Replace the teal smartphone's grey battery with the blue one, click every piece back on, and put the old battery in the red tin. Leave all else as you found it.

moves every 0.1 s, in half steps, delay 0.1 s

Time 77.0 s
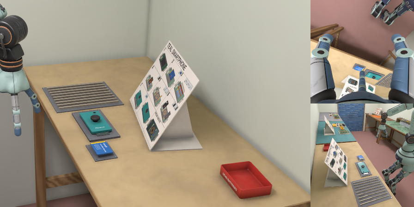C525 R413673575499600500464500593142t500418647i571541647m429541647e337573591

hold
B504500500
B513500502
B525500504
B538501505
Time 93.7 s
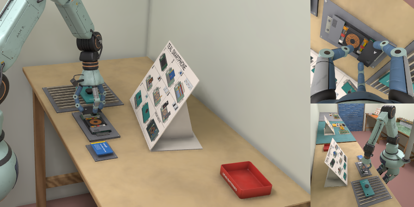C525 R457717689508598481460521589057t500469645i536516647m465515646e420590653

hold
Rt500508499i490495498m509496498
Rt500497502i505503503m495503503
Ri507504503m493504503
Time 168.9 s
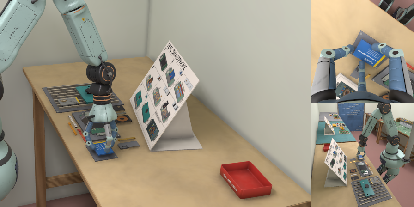C525 R473722629508598481460520589049t500471646i531516648m470515648e427585629

R500500502t500501498i490497496m510496495
R498500502t500505498i486494495m514494495
R498500502
R500500502t500503499m514496496
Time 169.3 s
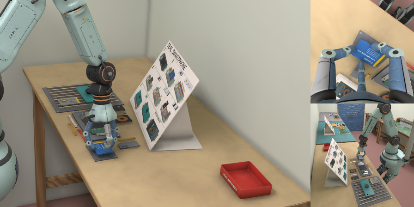C525 R472722629508598481460521589046t500474644i532514646m470513646e427585629

R500500502
hold
hold
hold
R500492500
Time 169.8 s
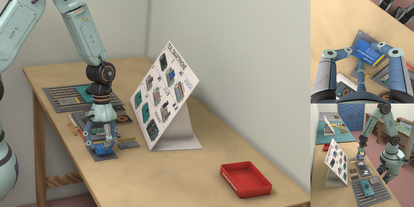C525 R472722630508598481460520589045t500476644i532513646m470511646e427585629

R498484504
R495476522
R491474544
R484480572
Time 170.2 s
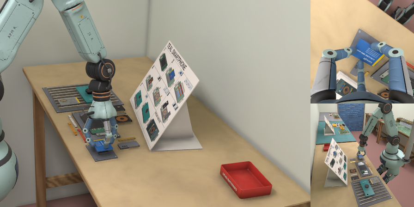C525 R472719632508598481460521589045t500476644i532513646m470511646e425584629

R479490591
R477500597
R477504599
R477508601
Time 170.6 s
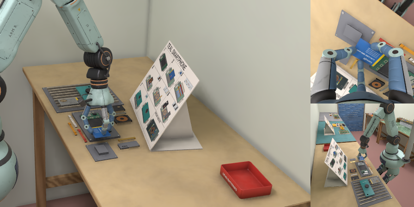C525 R467716652509598480460521589045t500476644i532513646m470511646e422584637

R477514597
R482516582502498500500
R486516564
R491514540
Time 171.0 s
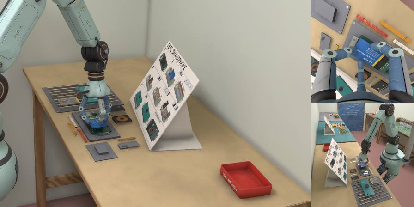C525 R464719670509598480460522589045t500476644i532513646m470511646e423588645

R493512524
R498506508
R500502502
hold
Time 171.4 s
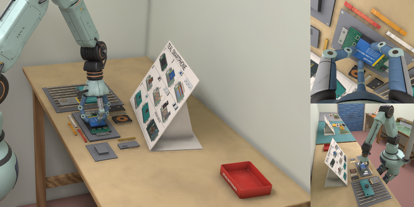C525 R462721676509598481459521589045t500476644i532513646m470511646e424590649

hold
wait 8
R500504500500500502500
R500508500500498502500
R500508500
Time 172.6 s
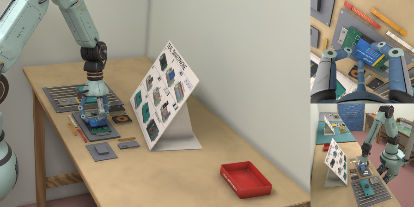C525 R462722676508598481459521589045t500476644i532513646m470511646e424590649

R500506500
R500504500
R500504500
hold
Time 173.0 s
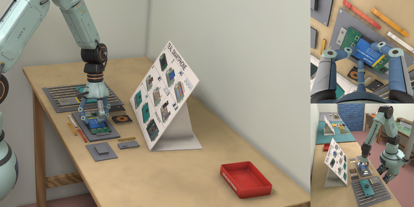C525 R462723676508598481458520589045t500476644i532513646m470511646e425591650

hold
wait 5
R502502498t500499500i487497496m512497496
Rt500494501i492499498m506500498
Rt500488502i500504500m498505500
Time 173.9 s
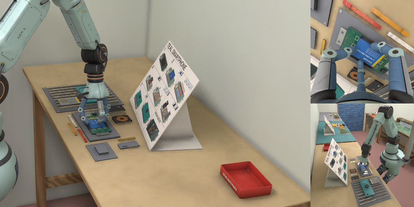C525 R462723676508598481458520589045t500475644i532513646m470511646e425591650

Rt500487503i503506501m495507501
R500500498i504507501m494507501
Ri504507501m495508501
R500502500t500498500i504506501m498504500
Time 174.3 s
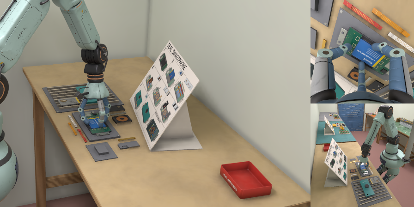C525 R462723676508598481458520589059t500462647i532517646m466517647e425591650

Ri504506501m499503500
R500500500i501501500
R500494500
R500488500t500494500i506503500m493505500
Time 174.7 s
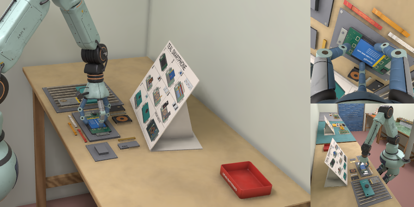C525 R462723676508598481458520589064t500460647i535521647m465520646e425591649

R498484502500502500500t500482500i516508500m484509500
R496486502500506500500t500478500i519510500m481511500
R490486502500514500500m486508500
R484486504500522500500
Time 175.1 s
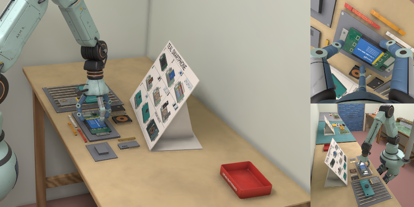C525 R462720676508598481461520590101t500441647i550529647m450529647e424590648

R478488505500530500500
R476492505500536500500m499500500
R474496505500538500500
R474498505500538500500
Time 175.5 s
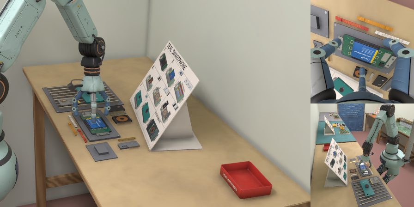C525 R457718677504598480484520597110t500437647i554531647m446531647e422588648

R474498503500538502500
R474500503500538502500
R476500505500536500500
R474500505500538500500
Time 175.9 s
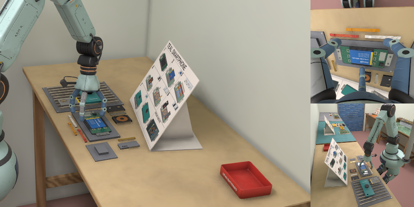C525 R450717678497598480515521597110t500437647i554531647m446531647e420588648

R474502505500538500500
R474502505502536500500
R474502505502538500500
R476502505500538502500
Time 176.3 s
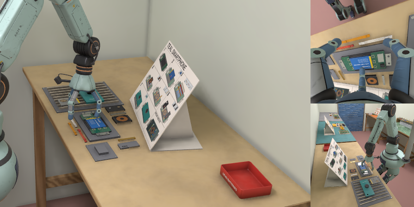C525 R444718680492598482543520588110t500437647i554531647m446531647e419587648

R476504505500536502500
R476506503500536500500
R474506503500538500500
R474506505500538500500
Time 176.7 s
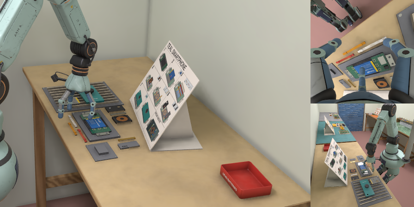C525 R439719681487598485566520572110t500437647i554531647m446531647e419587648

R476506505500538500500
R478506503502536500500
R482508501502534502500
R486508502500530502500
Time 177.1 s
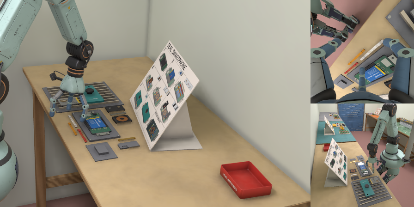C525 R434720681484598489582520554110t500437647i554531647m446531647e418587648

R494506502500520500500
R496504502500514500500
hold
hold
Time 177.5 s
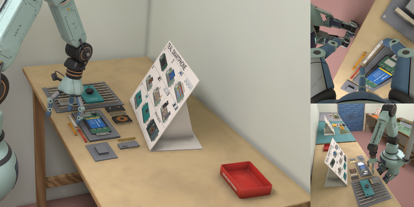C525 R432721682482598491589520541110t500437647i554531647m446531647e418587648

hold
R498510498
R494520498
R496518500
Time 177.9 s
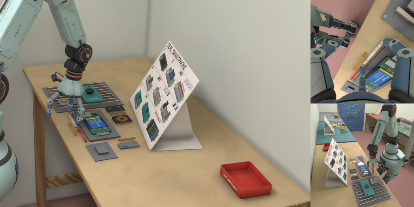C525 R432723682482598491589520541110t500437647i554531647m446531647e419587649

R498512500t500507500i495497500m505497500
R500506500t500513500i490494500m510494500
R502502500i490494500m510494500
Ri496498500m504498500
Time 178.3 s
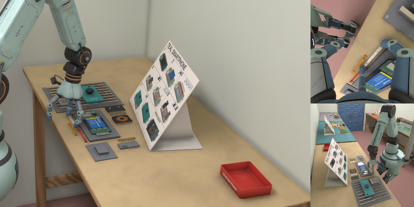C525 R432725682482598491589520541094t500448647i550527647m450527647e420589651

Rt500503500i500501500m500501500
R502500500t500492500i497500500m503500500
Rt500495500i493497500m507497500
R502500502
